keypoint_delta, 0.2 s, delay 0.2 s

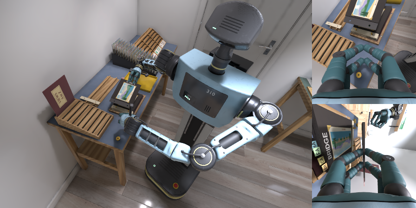R -97 737 865, -27 16 -95, 6 -98 -18, 0, tips 19 -7 130, 19 6 131, -19 6 131, -19 -7 131. L -93 728 547, -26 66 71, 96 23 14, 0, tips 19 6 130, 19 -7 130, -19 -6 130, -19 7 130. Base. Camera 1667, 8 73 67, 99 -11 0

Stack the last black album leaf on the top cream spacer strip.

R521530497492495501488485503t500526482i500461466m500461465r500539465 L500500500t500499500i500504498m500504499r500496499 B500500500
